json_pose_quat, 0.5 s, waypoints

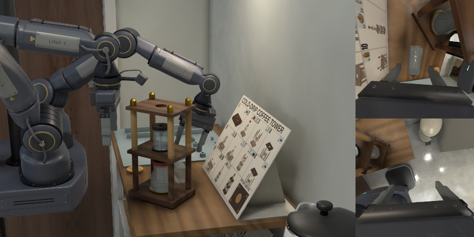R 241 -336 293, 0 0 -100, -20 -98 0, 110. L 522 14 119, -34 -1 -94, -94 -4 34, 72. Base. Camera 172 -1631 712, 18 94 -28, 98 -19 -1
{"right": {"position": [0.241, -0.336, 0.293], "rotation": [0.002, -0.995, 0.102, 0.000], "gripper": 0.110}, "left": {"position": [0.522, 0.014, 0.119], "rotation": [0.121, 0.710, -0.683, -0.119], "gripper": 0.072}, "base": [0.000, 0.000, 0.000]}

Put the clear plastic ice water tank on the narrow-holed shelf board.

{"right": {"rotation": [0.001, -0.995, 0.102, 0.001]}, "left": {"position": [0.489, 0.013, 0.035], "rotation": [0.125, 0.702, -0.690, -0.122]}}
